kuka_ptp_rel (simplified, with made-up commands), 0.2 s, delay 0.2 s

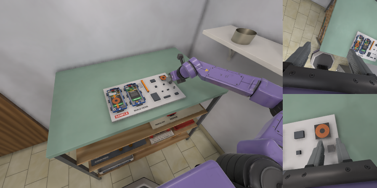R joints 109 82 67 109 55 61 17, 577 -408 46, 61 0 -79, 1 -100 0, 32. L joints 167 -9 -34 75 66 -108 -162, 506 339 384, 28 -18 -94, 17 -96 23, 94. Torso joints 635. Base. Head -22 48. Camera 123 -30 529, 62 -25 -74, -37 -93 0

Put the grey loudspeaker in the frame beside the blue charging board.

R: PTP_REL {A1 -0.05, A2 0.01, A3 -0.04, A4 0.00, A5 -0.02, A6 -0.10, A7 0.06}
